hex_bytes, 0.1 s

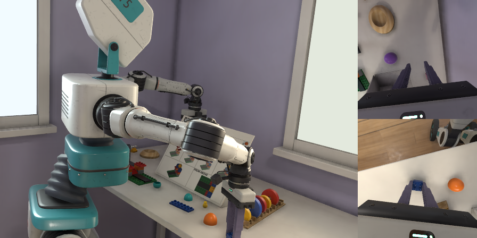R 211 566 1074, 0 100 -1, -33 1 94, 31. L 100 470 1834, 0 100 0, 80 0 60, 46. Base. Camera 584, 1 19 98, 100 -7 0

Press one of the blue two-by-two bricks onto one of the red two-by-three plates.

80E86A7437FE7FD764D63800800800800800800A3E800800800
